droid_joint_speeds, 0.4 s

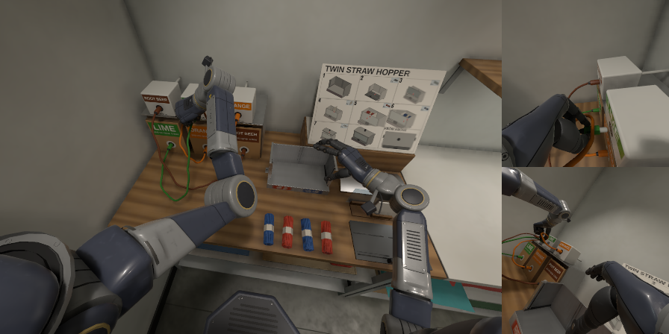R joints 62 22 -51 93 90 -57 -61, 544 -164 204, 48 57 -67, 53 42 74, 96, tips 15 -12 123, 21 106 124, 4 106 125, -13 107 122, -28 104 102. L joints -25 66 42 60 -79 -87 95, 653 299 252, 44 13 -89, 28 -96 0, 5, tips 12 -31 125, 16 -57 127, 7 -46 62, -10 -43 55, -22 -42 51. Torso joints 670. Base. Camera 110 10 676, 63 9 -77, 14 -99 0

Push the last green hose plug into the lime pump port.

[0.00, 0.00, 0.00, 0.00, 0.00, 0.00, 0.00, 0.00, 0.000, 0.000, 0.000, 0.000, 0.000, 0.000, 0.000, 0.000, 0.000, 0.000, 0.000, 0.000, 0.000, 0.000, 0.000, 0.05, 0.05, -0.01, -0.13, -0.01, 0.02, 0.06, 1.00, 0.000, 0.000, 0.000, 0.000, 0.000, 0.000, 0.000, 0.000, 0.000, 0.000, 0.000, 0.000, 0.000, 0.000, 0.000, 0.000, 0.000, 0.000, 0.000]
